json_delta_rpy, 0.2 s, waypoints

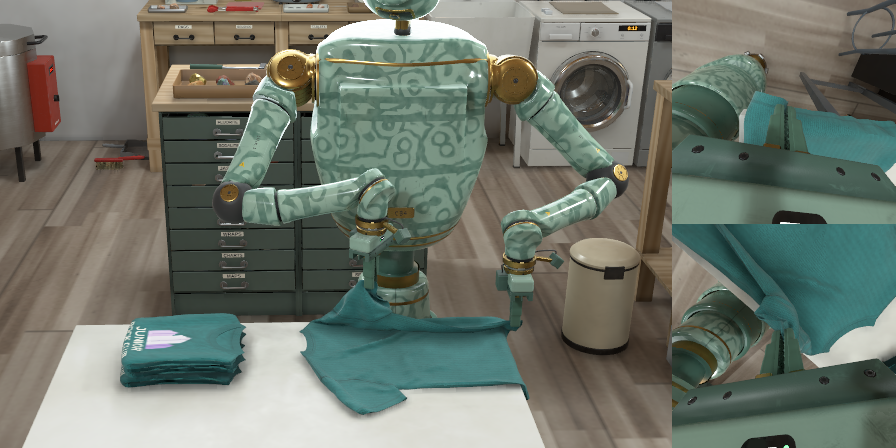R 272 -71 900, -1 0 -100, 86 -51 -1, 4. L 282 243 813, 0 1 -100, 100 -2 0, 3. Base. Camera 2121 -178 1803, -92 2 -38, 2 100 1

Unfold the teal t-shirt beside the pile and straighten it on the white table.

{"right": {"position": {"x": 15.0, "y": 0.5, "z": -9.4}, "rotation": {"roll": 0.1, "pitch": -0.3, "yaw": -3.4}, "grip": 0.01}, "left": {"position": {"x": -0.1, "y": -0.1, "z": 0.0}, "rotation": {"roll": 0.0, "pitch": 0.1, "yaw": 0.0}, "grip": 0.00}}
